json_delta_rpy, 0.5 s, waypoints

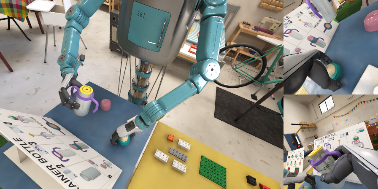R 544 -55 167, 9 91 -41, 98 -2 19, 51, tips 16 10 124, 21 76 125, 4 77 125. L 526 146 17, 0 0 -100, -76 65 0, 67, tips 15 -6 124, 21 -88 125, 4 -88 125. Base. Camera 795 245 613, -69 -18 -71, -43 88 19

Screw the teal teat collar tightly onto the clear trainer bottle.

{"right": {"position": {"x": 0.0, "y": -0.3, "z": 0.1}, "grip": 0.38, "thumb": {"thumb_x": 2.0, "thumb_y": 38.0, "thumb_z": -9.0}, "index": {"index_x": -0.8, "index_y": -22.9, "index_z": -6.0}, "middle": {"middle_x": 0.5, "middle_y": -13.8, "middle_z": -4.4}}, "left": {"position": {"x": -0.1, "y": -0.3, "z": -0.1}, "grip": 0.55, "thumb": {"thumb_x": 0.1, "thumb_y": -7.2, "thumb_z": 0.0}, "index": {"index_x": 0.0, "index_y": 9.1, "index_z": 0.0}, "middle": {"middle_x": 0.0, "middle_y": 7.5, "middle_z": 0.0}}}
